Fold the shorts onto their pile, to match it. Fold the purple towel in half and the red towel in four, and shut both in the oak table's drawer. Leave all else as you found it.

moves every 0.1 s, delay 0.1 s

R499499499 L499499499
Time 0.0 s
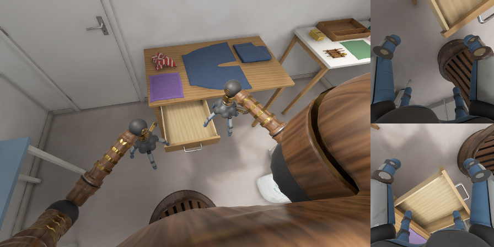C560 R558713382500600500407500464195t500390679i609500679m500609679r391500679e620648298 L449725336500600500593500536195t500610679i610500679m500390679r390500679e392662248 E479559

Li503500499r497500499
L500500499i513500495r487500495
Li523500489r477500489
Li529500483r471500483
Li522500484r478500484
Li512500491r488500491
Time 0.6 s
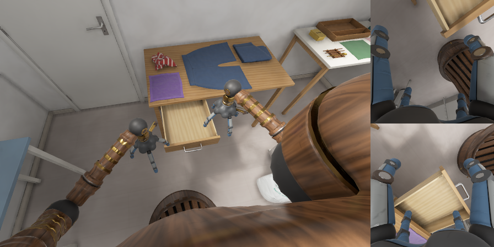C560 R558713382500600500407500464195t500390679i609500679m500609679r391500679e620648298 L449725336500600500593500536195t500610679i637500665m500390679r363500665e392662249 E479559

Li505500496r495500496
Lr495500496
Li504500496
Ri503500499r497500499 Li502500498
Ri513500494r487500494
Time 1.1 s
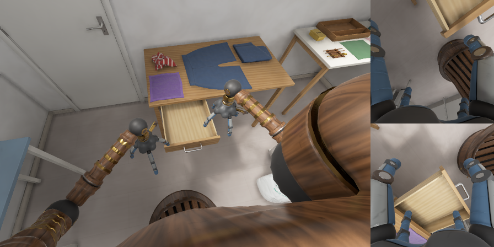C560 R558713382500600500407500464195t500390679i609500679m500609679r391500679e620648298 L449725336500600500593500536195t500610679i645500658m500390679r355500658e392662249 E479559

Ri523500489r477500489
Ri526500486r474500486
Ri521500486r479500486
Ri513500489r487500489
Ri505500495r495500495
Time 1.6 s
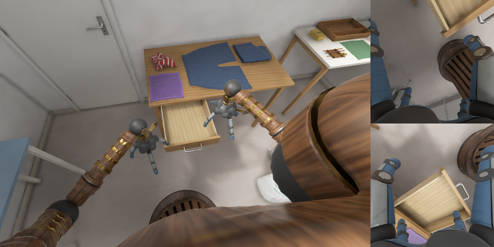C560 R558713382500600500407500464195t500390679i640500663m500609679r360500663e620648298 L449725336500600500593500536195t500610679i646500658m500390679r354500658e392662249 E479559

Ri503500497r497500497
Ri507500494r493500494 Lt500499500m500501500
R499498497500502500500t500506500m500494500 L497497496500502500500t500494500m500506500
R498496495500504500500t500512500m500489500 L493495493500504500500t500488500m500512500
R497493492500507500500t500511500m500489500e501500498 L488492489500507500500t500489500m500511500
R496490489500510500500t500509500m500489500e506495501 L484489486500510500500t500491500m500511500
R495489486500513500500t500506500m500489500e510491502 L481486482500513500500t500494500m500511500
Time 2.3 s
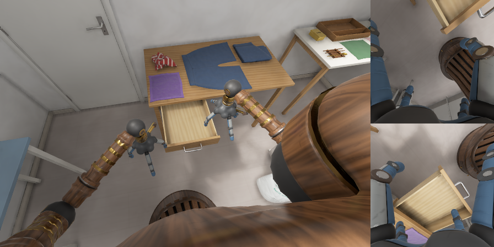C560 R557712381500600500404500470178t500401679i645500658m500599679r355500658e620649297 L446723333500600500595500530177t500598679i646500658m500402679r354500658e389661246 E479559

R494488485500514500500t500505500m500489500e510491502 L479485480500514499500t500495500m500511500
R494488485500515500500t500505500m500489500e509491503 L477484479499515499500t500495500m500511500
R494488485500515500500t500507500m500489500e508491503 L476484479499515500500t500493500m500511500
R493488485500515500500t500508500m500489500e508491504 L477483480499515500500t500492500m500511500
R493487485499515500500t500508500m500489500e508491505 L477483480499515500500t500492500m500511500
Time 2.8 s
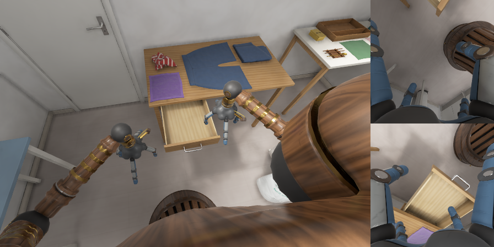C560 R555706373500600501400500497151t500411679i645500658m500582679r355500658e626644297 L435715323500600501600500503150t500588679i646500658m500418679r354500658e373653239 E479559

R494487484499514500500t500508500m500489500e507491505 L477484479499515500500t500492500m500512500
R494488484500514500500t500508500m500489500e508490504 L477484479500515500500t500492500m500512500
R494488485500515500500t500508500m500488500e508490505 L477484480500515500500t500492500m500512500
R494487485499515500500t500508500m500488500e507490506 L477484480499515500500t500492500m500512500
R494488485499515500500t500508500m500488500e507489506 L477484479499515500500t500491500m500512500
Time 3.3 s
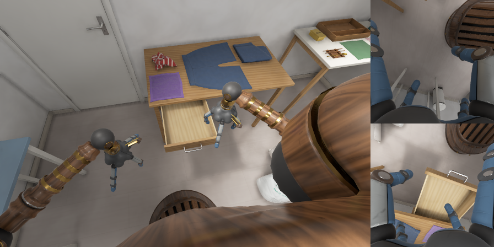C560 R552699366501600501404500526121t500425679i645500658m500565679r355500658e631639299 L423706312500600501596500474119t500575679i646500658m500436679r354500658e358640230 E479559

R494488485500515500500t500511500m500487500e507489506 L477484480499515500500t500489500m500512500
R494488485500515500500t500512500m500487500e507489507 L477484479499514500500t500488500m500513500
R494488484499514501500t500512500m500487500e506489508 L478484479499514500500t500488500m500513500
R494488485499514501500t500513500m500494500e506489508 L478484480500515500500t500487500m500506500
R494488485500515500500t500513499m500494499e505489508 L478484480500515500500t500487500m500505500
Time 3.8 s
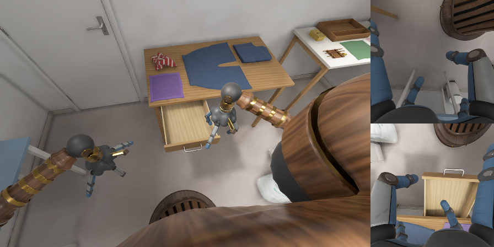C560 R548693358501600500415500553085t500441679i645500658m500546679r355500658e635633301 L410698301500600500585500447083t500558679i646500658m500455679r354500658e347625219 E479559

R495488485500515500500t500513499e505488509 L478483479499515500500t500487500
R495488485499515500500t500504499m500492498e505488509 L477484479499515500500t500495498i499500501m500509497r501500501
R494488485499515500500t500514495i497500502m500476491r503500502e504488511 L477484480499515499500t500486494i494500505m500524490r504500504
R494488485500515500500t500503500i501500499m500500501r499500499e504488510 L478484480500515499500t500498499i500500499m500503499r500500499
R495488485500515500500i502500498r498500498e504488510 L478484479500515500500t500491498i497500502m500508497r502500501
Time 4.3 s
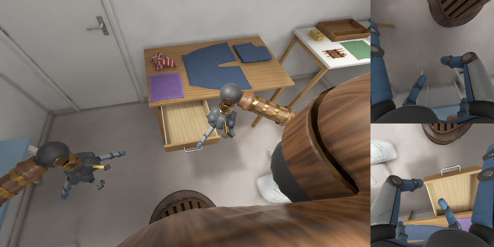C559 R545686350501600500434500575055t500458677i644500659m500533676r356500659e638627306 L398689291500600500566500425052t500540677i644500659m500468676r355500659e339607206 E479559

R495488485500515501500t500498503m500512504e503486511 L478484479500514500500t500503503i504500497m500487505r496500496
R494488486499514501500t500500501i504500496r496500496e503487512 L480485481500513500500i503500498r497500497
R495489487499512500500e503487513 L481486483500513500500r497500497
R497492489500510500500e502487511 L485488486499511500500r497500497
R498494492500508500500i504500496r496500496e502489509 L489491489499508500500r494500494
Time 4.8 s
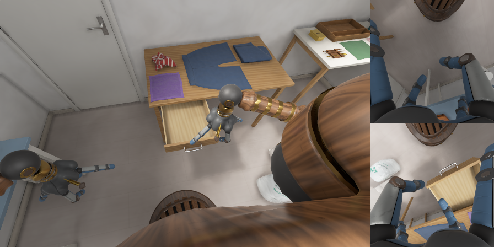C559 R542680342501600500457500590059t500460679i643500660m500539679r357500660e640619311 L386681280501600501543500410057t500539678i646500658m500462678r360500663e336589191 E479559

R499496495i503500497e501493507 L493495493500504500500
R500498498499501500500e500497504
hold
Ri503500497 L501499499500500501500
hold
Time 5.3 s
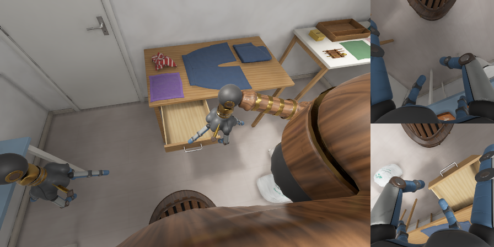C559 R541678340501600500464501593060t500460679i642500661m500539679r357500660e641616314 L383678277501600500536500407059t500539679i646500657m500461679r360500663e336584187 E479559

hold
Ri503500497
hold
R501499498i503500497 L501499499
Ri503500497
Ri503500497
Ri503500497
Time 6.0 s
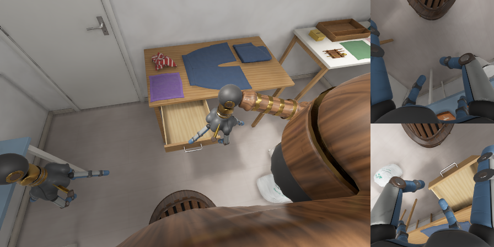C559 R541678340501600499464501593060t500460679i639500664m500539679r357500660e641616314 L383678277500600500536500407059t500539679i646500657m500461679r360500663e336583187 E479559

Ri503500497
Ri504500496
B502495502
Ri506500495 B506487505
B511478509
B514470512
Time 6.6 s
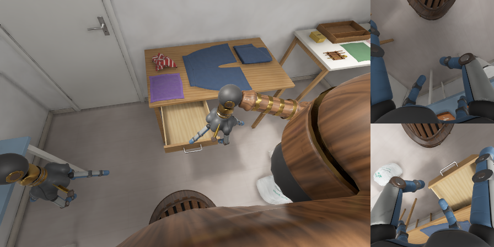C559 R542678341501600500464501593060t500460679i638500665m500539679r357500660e642616314 L383679278500600500536500407059t500539679i646500657m500461679r360500663e337584188 E479559

Ri505500496 B518463514
Ri505500496 B521457517
R501500499i505500496 B524451520
Ri504500496 B526446522
Ri503500497 B528443523
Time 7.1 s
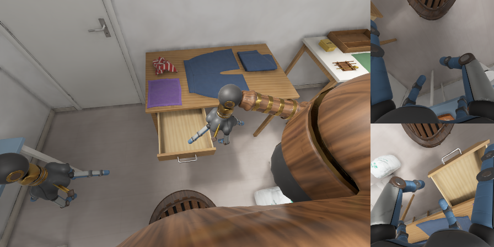C559 R541678340501600500464501593060t500460679i643500660m500539679r357500660e640616311 L383678278500600500536500407059t500539679i646500657m500461679r360500663e334584187 E479559

B529441524
B530440524
B530439524
B530440524
B529442524
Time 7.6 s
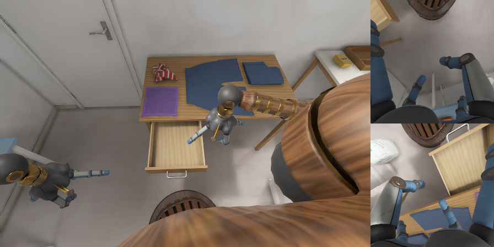C559 R541678340501600499464501593060t500460679i646500658m500539679r357500660e639616310 L383678277500600500536500407059t500539679i646500657m500461679r360500663e333584186 E479559

B527446522
B524450520
B521455518
B518462515
B515469512
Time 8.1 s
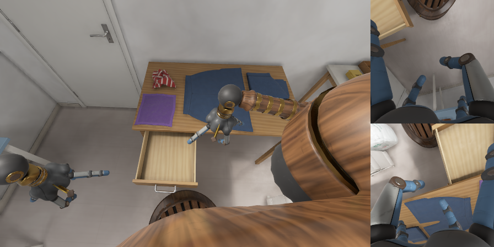C560 R541678339500600499464501593060t500460679i646500658m500539679r357500660e639616311 L383678277500600500536500407059t500539679i646500657m500461679r360500663e334583186 E479559

B511477509
R498499498501500500500 B507485507
B503493503
hold
hold
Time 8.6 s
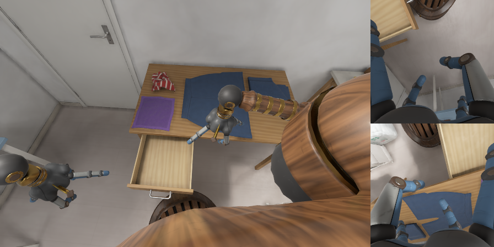C560 R541678339500600500464500593060t500460679i646500658m500539679r357500660e640616313 L383678277500600500536500407059t500539679i646500657m500461679r360500663e336583186 E479559

R500499499
hold
hold
hold
hold
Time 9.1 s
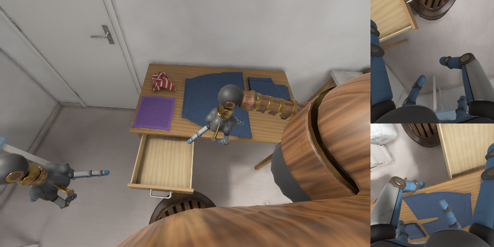C559 R541678340501600500464500593060t500460679i646500658m500539679r357500660e641616314 L383678277500600500536500407059t500539679i646500657m500461679r360500663e336584187 E479559

hold
hold
B501497500
B504487500
B509472499
